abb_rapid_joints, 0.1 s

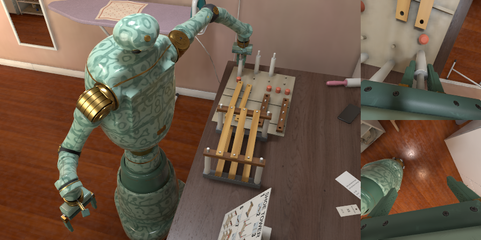R joints -24 11 56 133 141 164 74, 139 -479 120, 0 0 -100, 0 -100 0, 110. L joints 61 100 -112 57 151 -59 -115, 125 768 111, 0 -1 -100, -94 -35 0, 25. Torso joints 352. Base. Camera 888 -794 1305, -45 56 -70, 80 60 -3
T_ROB_R: MoveAbsJ [-24.3,11.5,55.6,133.0,141.3,164.1,74.4], vmax, fine, tool0;
T_ROB_R: g_MoveTo 110.0;
T_ROB_L: MoveAbsJ [61.0,99.8,-111.9,56.6,150.8,-59.1,-115.1], vmax, fine, tool0;
T_ROB_L: g_MoveTo 24.7;
Set_torso [352.1];
Set_base [0.0,0.0,0.0];

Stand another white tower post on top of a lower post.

T_ROB_L: MoveAbsJ [60.8,100.8,-110.3,57.5,149.5,-60.0,-113.9], vmax, fine, tool0;
T_ROB_L: g_MoveTo 0.3;
